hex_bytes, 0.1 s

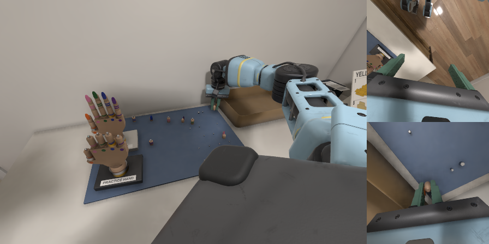R 166 456 663, 0 100 0, -100 0 8, 15. L -262 121 -103, 0 100 0, -61 0 -79, 110. Base. Head -52 40. Camera 487, 0 64 76, 100 0 0

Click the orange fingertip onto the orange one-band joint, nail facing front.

84D8BB73F80080087CFF1800800800800800800000800800800800800
